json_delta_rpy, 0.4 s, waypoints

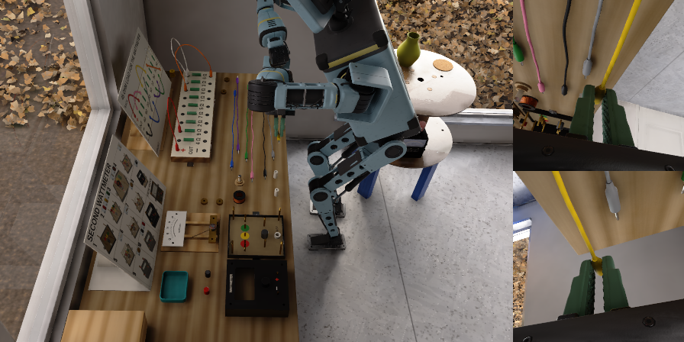R 324 -229 73, 1 -58 -81, 100 -4 4, 10. L 316 172 74, 1 59 -81, -100 -4 -4, 10. Base. Camera 458 1596 1420, -3 -67 -74, -100 0 4

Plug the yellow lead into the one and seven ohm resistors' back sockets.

{"right": {"position": {"x": 77.6, "y": 38.6, "z": 40.2}, "rotation": {"roll": 17.6, "pitch": -12.4, "yaw": -17.9}, "grip": 0.00}, "left": {"position": {"x": 65.9, "y": -14.4, "z": 43.7}, "rotation": {"roll": -18.0, "pitch": -11.1, "yaw": 15.7}, "grip": 0.00}, "base": {"forward": -0.1, "left": 0.0, "turn_left": 0.0}}
